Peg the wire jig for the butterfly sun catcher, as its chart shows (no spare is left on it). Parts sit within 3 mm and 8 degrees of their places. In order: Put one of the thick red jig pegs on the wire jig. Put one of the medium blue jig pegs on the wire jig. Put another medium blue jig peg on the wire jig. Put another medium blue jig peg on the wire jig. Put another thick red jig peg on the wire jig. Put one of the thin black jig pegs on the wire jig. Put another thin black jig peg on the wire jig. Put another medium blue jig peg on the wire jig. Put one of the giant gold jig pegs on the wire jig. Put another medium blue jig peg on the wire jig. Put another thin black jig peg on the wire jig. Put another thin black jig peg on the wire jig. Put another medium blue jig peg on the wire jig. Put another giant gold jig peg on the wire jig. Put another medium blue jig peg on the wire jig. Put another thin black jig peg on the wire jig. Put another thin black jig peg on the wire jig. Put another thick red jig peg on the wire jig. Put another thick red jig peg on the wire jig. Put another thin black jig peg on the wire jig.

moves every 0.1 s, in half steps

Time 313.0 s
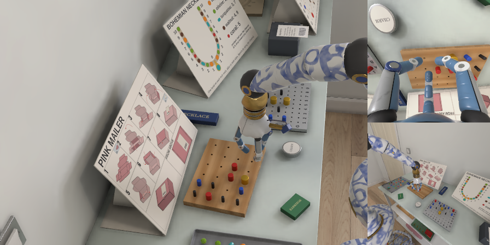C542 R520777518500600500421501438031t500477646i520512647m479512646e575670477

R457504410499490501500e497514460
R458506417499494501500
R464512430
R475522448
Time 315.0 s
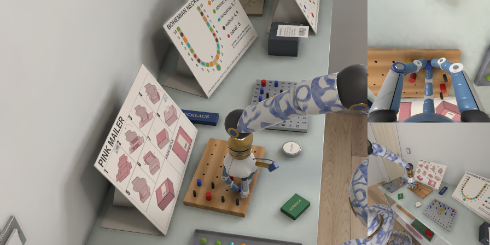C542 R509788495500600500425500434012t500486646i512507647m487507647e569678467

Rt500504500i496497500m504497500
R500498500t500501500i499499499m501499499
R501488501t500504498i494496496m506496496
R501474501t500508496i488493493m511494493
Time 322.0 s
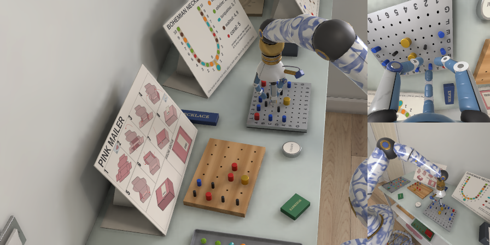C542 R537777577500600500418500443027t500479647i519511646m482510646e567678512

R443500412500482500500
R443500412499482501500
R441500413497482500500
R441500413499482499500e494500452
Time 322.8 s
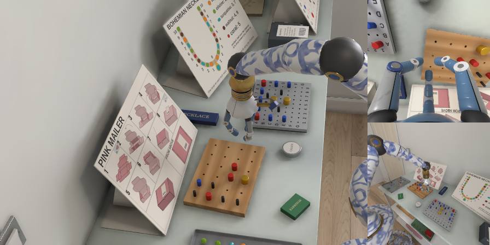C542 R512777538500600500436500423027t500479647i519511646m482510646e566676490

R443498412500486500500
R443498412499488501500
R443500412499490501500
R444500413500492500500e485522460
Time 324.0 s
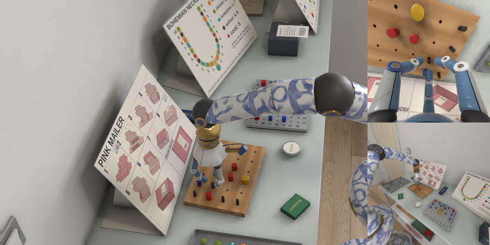C542 R489784502500600500444500417027t500479647i519511646m482510646e558688474

hold
hold
hold
R500514500t500505500i496498500m504498500
R500526500
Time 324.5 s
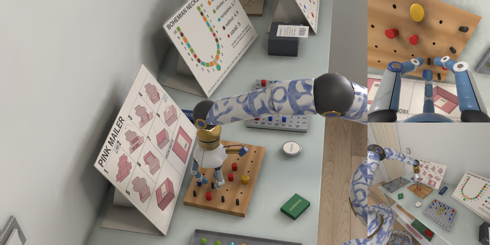C542 R489786502500600500444500417023t500481647i517510646m483510647e558688474

R500524500t500505500m504497500
R500512500t500505500i496498500m504497500
R500504500t500505500i496498500m504497500
R500502500t500505500i496498500m504498500
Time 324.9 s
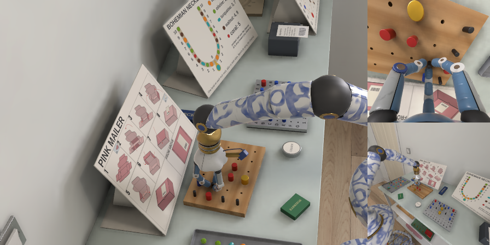C542 R489789502500600500444500417012t500487647i513508646m488507647e557690474

Rt500505500i496498500m505498500
Rt500505500i496498500m505498500
Rt500505500i496497500m505497500
R500498500t500503498i496498498m504497497
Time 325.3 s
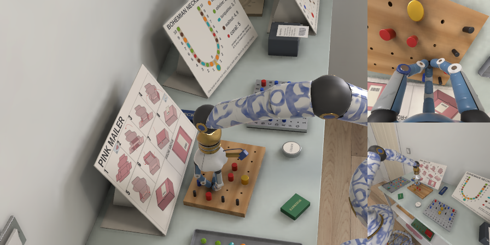C542 R489788502500600500444500417006t500491648i511506648m491506648e557690474

R500488500t500507495i491495494m509494493
R500474500t500510493i486492490m514492490
R501458501
R507448507i488493492m513493492
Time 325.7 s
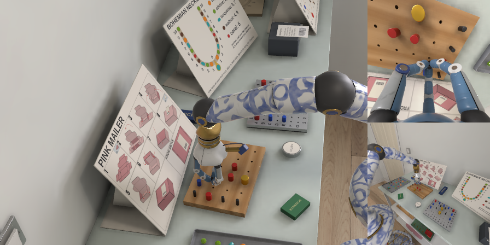C542 R489782502500600500445500417004t500491646i509506646m491505646e559687475

R525450528
R545460551500502500500e528464513
R560478570
R567494577501502499500
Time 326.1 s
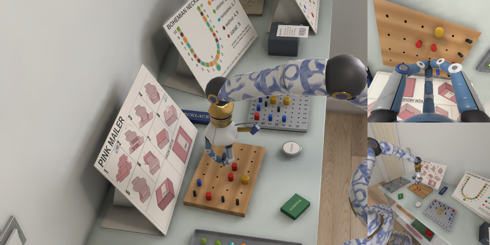C542 R500775514499600500444499417004t500492646i510506646m492505646e565679478

R571500582500504497500
R572500580
R572500580500502500500
R572500580501504499500e517482531
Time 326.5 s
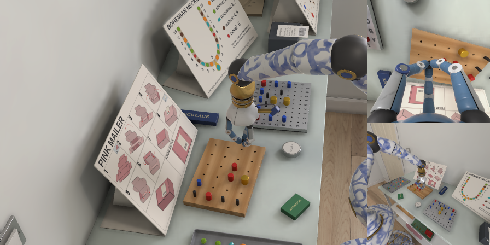C542 R515775532499600499442499419004t500492646i510506646m492505646e570673486

R569500580e511488530
R569500580501504499500e512488535
R569498580500504500500e513490539
R569498580499504499500
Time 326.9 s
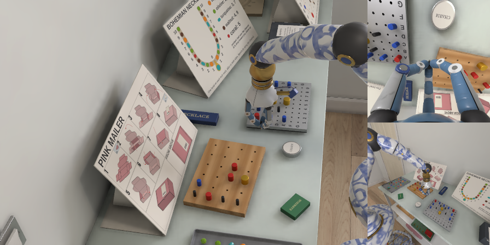C542 R530775550499600499440499420004t500492646i510506646m492505646e574670494

R569500580500504497500
R571500579
R571500579501502499500
R569502580
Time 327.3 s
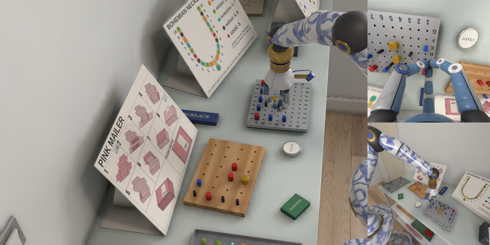C542 R546775568500600499438499422004t500492646i510506646m492505646e576669504

R564508574501502499500
R556514565e496512541
R543524548e491516535
R529534533e488518529
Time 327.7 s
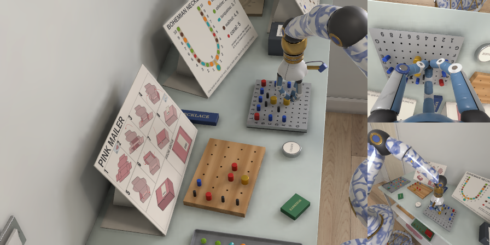C542 R557779581500600499437500422004t500492646i510506646m492505646e576672514

R515536516e489516521
R504530504e489512512
R500520500e493508507
R500514500e496506504
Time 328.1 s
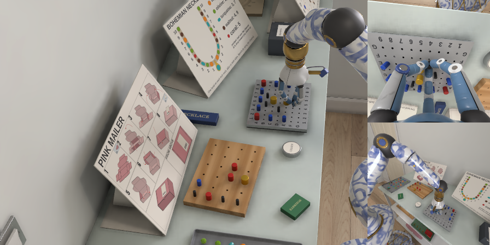C542 R558785582500600500437500422004t500492646i510506646m492505646e573675518

Re499502501
hold
hold
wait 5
R499500501
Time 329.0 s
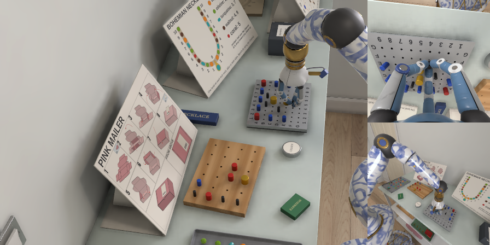C542 R558786582500600500437500422004t500492646i510506646m492505646e573675518

R499504501
R500508500
R500510500i488492493m514494492
R500510500
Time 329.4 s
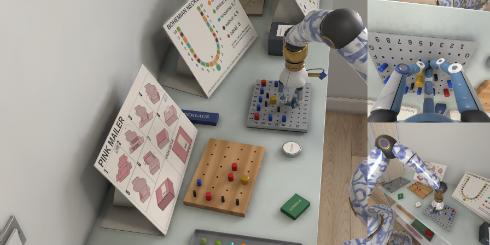C542 R557787582500600500437500422004t500492646i510506646m492505646e573676518

R500510500
R500510500
R500508500
hold
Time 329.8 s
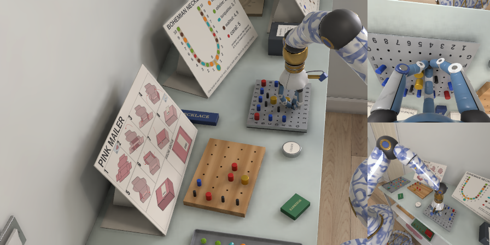C542 R558789582500600500437500422004t500492646i510505646m492505646e572676519

hold
Rt500505498i493496497m507497497
R500500500t500501500i499500500m501500500
Rt500499500i501500500m499500500
Rt500498500i501501500m499501500
Rt500498499i502501499m498501499
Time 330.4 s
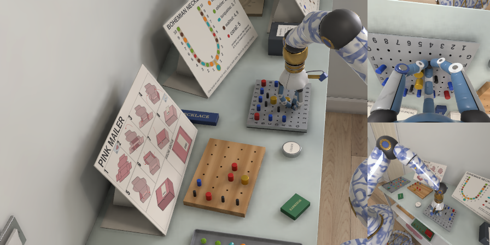C542 R558789582500600500437500422007t500490646i512506647m491506647e572676519

R500498500t500497499i502501499m498502499
R500490500t500491500i508505500m492505500
R500482500t500491501i507504501m492504501
R500466500t500493501i504503501
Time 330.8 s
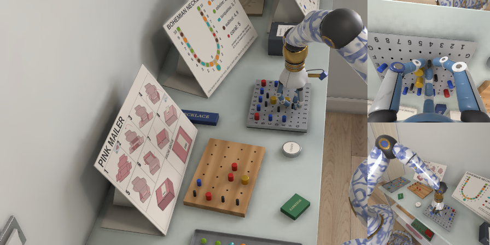C542 R558787582500600500437500422021t500482646i517510646m485509646e573675518

R496454493
R482456465
R465466437e510476445
R454482418500502500500e506480438
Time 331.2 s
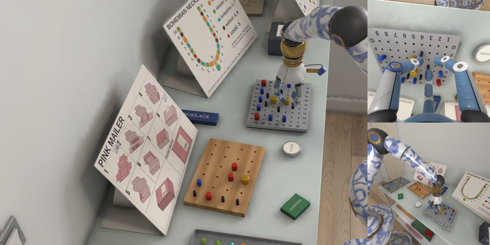C542 R554778575500600500437500422026t500479647i518511647m482510647e576670510

R450494408499504501500e505484439
R449500404
R449500404499502499500
R447500405499504499500
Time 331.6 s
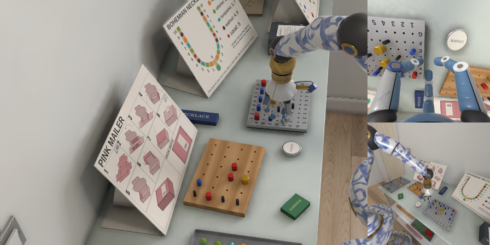C542 R543777554500600500436501423026t500479647i518511647m482510647e578667497

R447500405499504501500
R446500404499504501500e503500449
R447500405e499504448
R447500405499502501500e500506452
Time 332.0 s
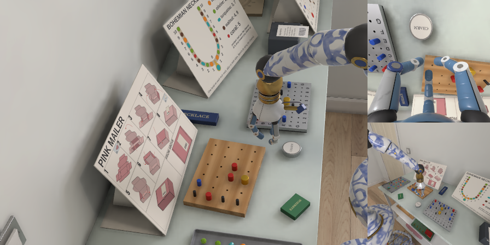C542 R531777533500600501433501425026t500479647i518511647m482510647e578667486

R447500405499504501500
R449498404
R447500402499502501500
R447500405499502501500
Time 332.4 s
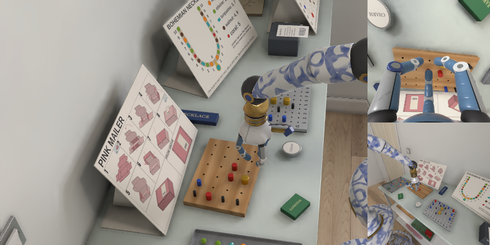C542 R520777511500600500432500427026t500479647i518511647m482510647e578669476

R449500406499502501500e488522454
R450502411
R454508418
R464518436
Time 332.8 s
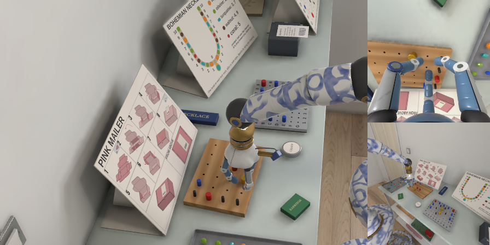C542 R509778491500600500431500428026t500479647i518511647m482510647e575674466

R476524455
R487524477
R495520494
hold
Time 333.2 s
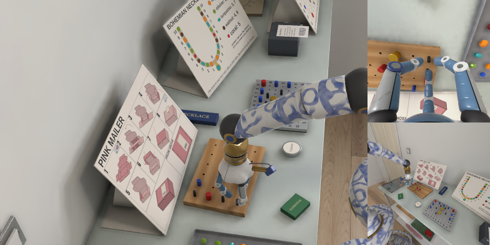C542 R505783485500600500431500428026t500479647i518511647m482510647e572678464

R501502501
hold
R500500500
hold
hold
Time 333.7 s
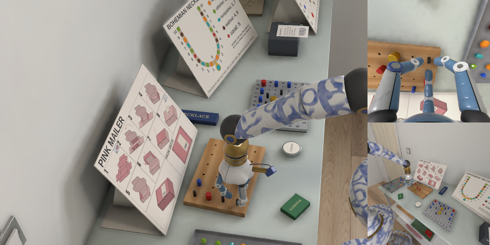C542 R505784485500600500431500428026t500479647i518511647m482510647e572678464

R500514500t500503500i498499500m503499500
R500526500t500505500i496497500m505497500
R499522499t500505500i496497500
R499514499t500505500i495497500m505497500
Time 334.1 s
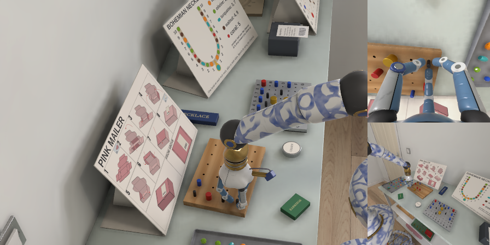C542 R505788485500600500431500428017t500484647i515508647m486508647e570680463

R500506500t500505500i495498500m505497500
Rt500505500i495498500m505497500
Rt500505500i495497500m505497500
Rt500505500i495497500m505497500
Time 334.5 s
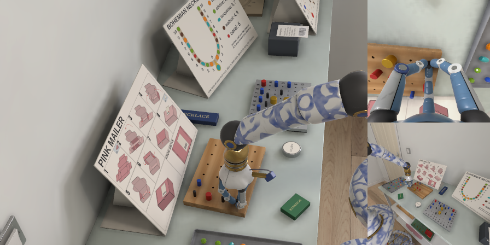C542 R505788485500600500431500428007t500489647i510506647m491505648e570680463

Rt500502499i497498498m503498498
R500498500t500506497i492495495m508495495
R500488500t500510494i487493491m513493491
R501474501t500511494i486492491m514492491
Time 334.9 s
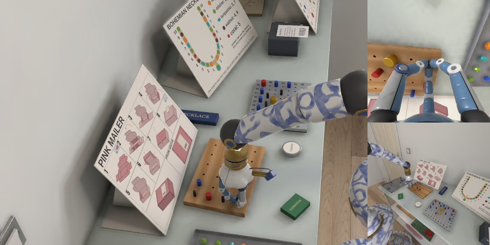C542 R505787485500600500431500428004t500490647i509505646m492505647e570679464

R503458503
R504448507e520480501
R517452533
R533462561500502497500i487492492
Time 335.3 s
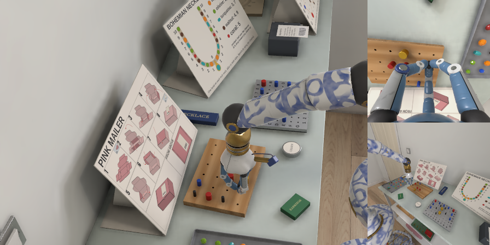C542 R508776490499600500431499428004t500490646i509505646m492504647e575674465

R543478585500504497500
R549492593500504500500
R551500596500506500500
R553500598501506499500e505488536
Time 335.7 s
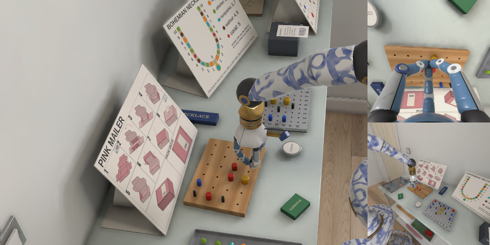C542 R519775511499600499428499431004t500490646i509505646m492504647e578669475

R551500599501506499500e501492534
R550500598501506499500e498494540
R550500598501506499500e498496542
R551500596501506499500e496498544
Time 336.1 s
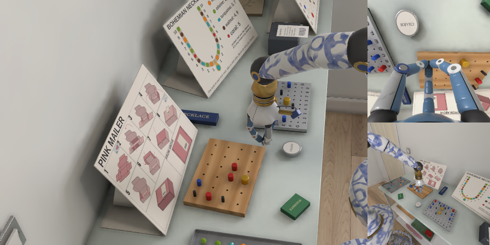C542 R529775533500600500425500434004t500490646i509505646m492504647e578667484

R551500596501506499500e493500544
R551500596501506499500e490504546
R550500598501508499500e490506549
R550498598500506500500e489510550
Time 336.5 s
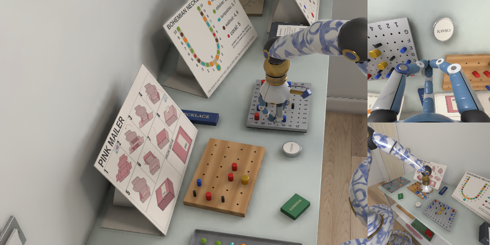C542 R540775554500600499422500438004t500490646i509505646m492504647e577667494

R551498596500506500500
R551500596501506499500
R550500598501504499500
R548500596503504500500
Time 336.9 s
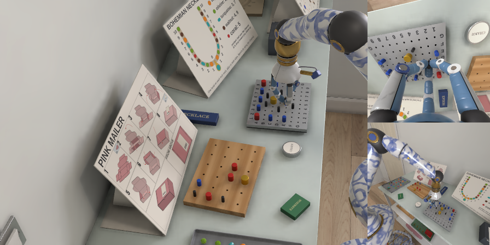C542 R551775576500600499420500440004t500490646i509505646m492504647e574671507

R547506589
R542514577e490526555
R529526560
R520534541
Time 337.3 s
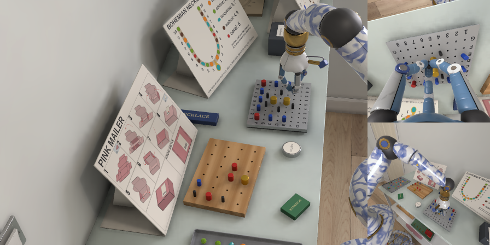C542 R559779591500600499419500441004t500490646i509505646m492504647e573676520

R510534520
R503532506
R500522500
R500512500
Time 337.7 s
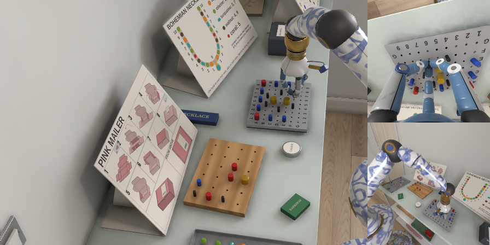C542 R560785593500600500419500441004t500490646i509505646m492504647e571680524

R500506500
hold
hold
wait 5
R499500499
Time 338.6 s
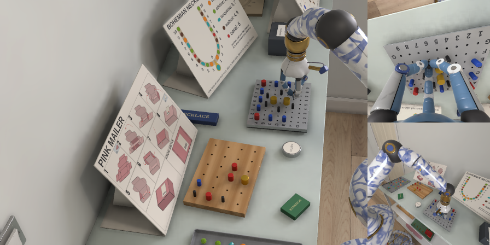C542 R560786593500600500419500441004t500490646i509505646m492504647e571680524

R499502499
R500506500
R501510501
R500510500
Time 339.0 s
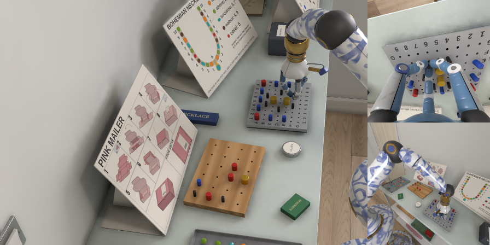C542 R560788593500600500419500441004t500490646i509505646m492504647e571680525

R500510500
R500510500
R500508500
hold
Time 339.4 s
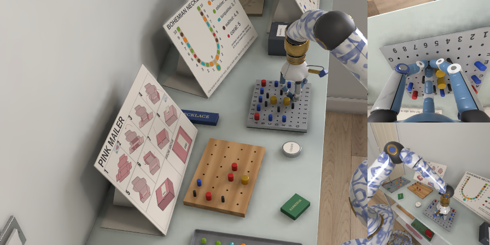C542 R560789593500600500419500441004t500490646i509505646m492504646e570681525

hold
R500500500t500505497i494496496m506496496
Rt500499500i499500500m501500500
Ri501500500m499500500
R500500500t500499500i501501500m499501500
Rt500498500i502501500m498501500
R500498500t500497500i502501500m498501500
R500490500t500492500i507504500m492505500
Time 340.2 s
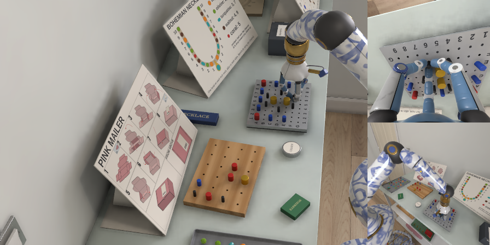C542 R560789593500600500419500441010t500487647i512507647m490506647e570681525

R500482500t500488500i511506500m488507500
R499468499i509505500
R495456494t500494500
R480456472499498499500e503480465
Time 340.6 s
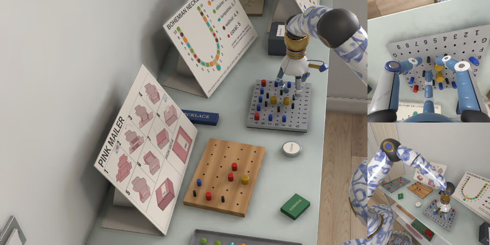C542 R560782592500600500419500441033t500475647i521512647m479512647e572678523

R462464448e499480450
R449480431500496500500e497480443
R442492420500494500500e496484442
R438498416500494500500e496488445
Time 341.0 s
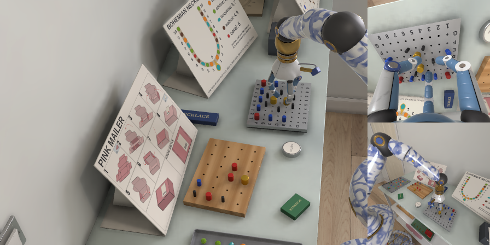C542 R549777578500600500421500439035t500475647i522513647m478513647e572674511

R437500417499492501500e496492447
R438500416497492500500e497494452
R438500416499492499500e497496455
R438500416500492500500e497498455
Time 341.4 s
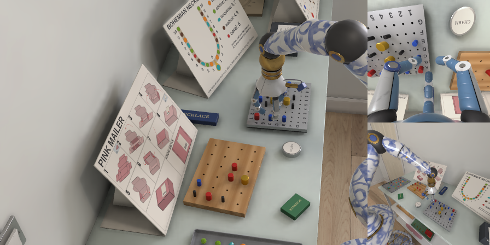C542 R536777559501600500425501434035t500475647i522513647m478513647e571672499

R438500419499492501500e495500456
R438500419499492501500e494504457
R438500419499492501500
R438500416499494501500
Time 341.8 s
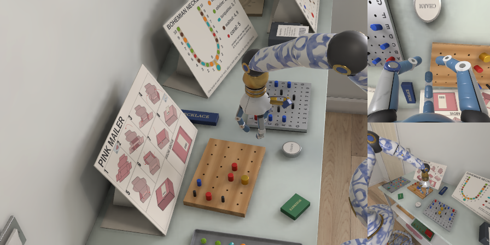C542 R522777541500600500429500430035t500475647i522513647m478513647e570673489

R439500417499496501500
R442502423500496500500
R449508431
R458518444e482522471
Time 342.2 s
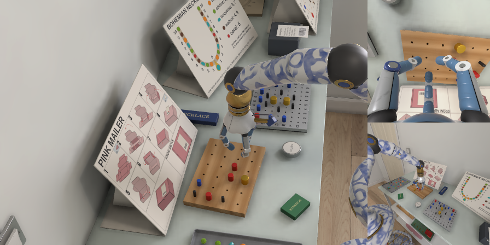C542 R510778524501600500431501428035t500475647i522513647m478513647e567676481

R471526462
R484524479
R496518496
R500510500
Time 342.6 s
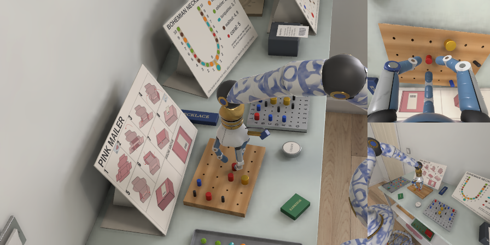C542 R506783518501600500431501428035t500475647i522513647m478513647e564680479

hold
hold
hold
hold
R500512500t500505500i495497500m505497500
